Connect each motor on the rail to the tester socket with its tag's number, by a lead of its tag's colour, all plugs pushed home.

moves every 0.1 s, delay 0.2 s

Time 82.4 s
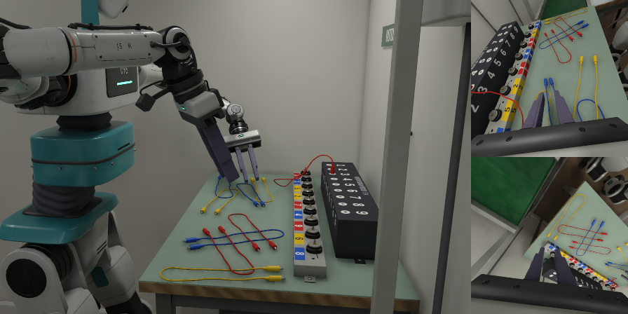C513 R499560454539591516461500592026e421504388 L514605600522573435402516486025e433521658

L499509496497496507500
L500504498499498504500
L500502499499499502500
hold
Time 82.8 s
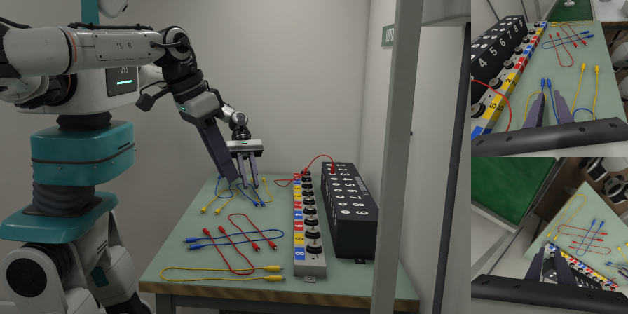C513 R499560454539591516461500592026e421503388 L514610598516571432403500477025e439523656

hold
hold
L501500496501500500496
L501501490501499500500
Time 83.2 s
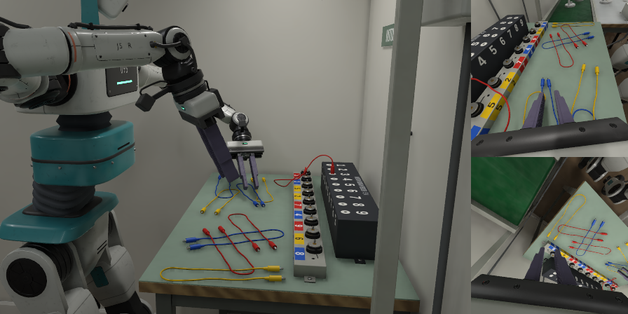C513 R499560454539591516461500592026e421503388 L514610598516571431403500477025e439524656

L502504483501498500500
L503507479501498500500
L504509477502498501500
L503512479502498501500
